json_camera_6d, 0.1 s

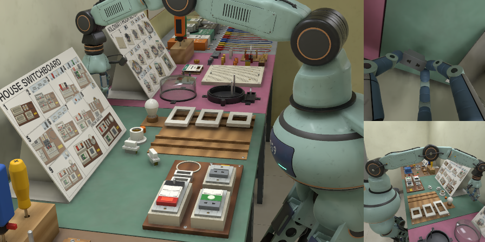R -275 -80 1600, 2 92 40, -34 38 -86, 31, tips 0 -49 147, 9 6 146, -8 6 146. Base. Camera 611, -3 -92 -39
{"arm": {"position": [-0.275, -0.080, 1.600], "rotation": [0.942, 0.117, -0.316, -0.336, 0.378, -0.862], "gripper": 0.031, "thumb": [0.000, -0.049, 0.147], "index": [0.009, 0.006, 0.146], "middle": [-0.008, 0.006, 0.146]}, "base": [0.000, 0.000, 0.000]}

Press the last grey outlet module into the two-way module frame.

{"arm": {"position": [-0.247, -0.101, 1.561], "rotation": [0.897, 0.159, -0.412, -0.441, 0.364, -0.821], "gripper": 0.016, "thumb": [0.000, -0.038, 0.145], "index": [0.008, -0.001, 0.145], "middle": [-0.007, -0.002, 0.144]}, "base": [0.000, 0.000, 0.000]}
